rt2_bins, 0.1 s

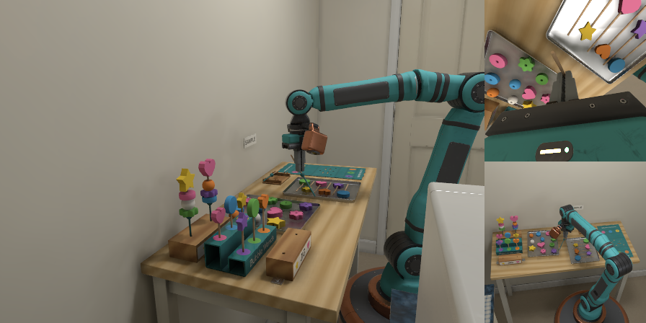R 444 77 115, -3 3 -100, -79 -62 0, 3. Camera 355 1215 413, 24 -94 -23, -97 -24 -4

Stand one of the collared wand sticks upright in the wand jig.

0 123 142 131 121 121 139 255
